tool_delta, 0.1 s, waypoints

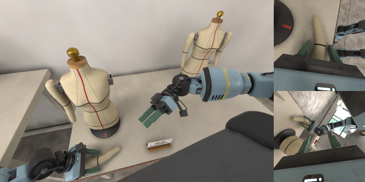R 29 386 194, -73 31 -61, 23 -73 -65, 56. L -178 583 100, 60 78 16, 26 0 -97, 60. Base. Head -22 48. Camera 601, 0 74 67, 100 0 0

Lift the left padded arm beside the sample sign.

R501500501501501500500 L500500500500501500455 B500500500 E501500
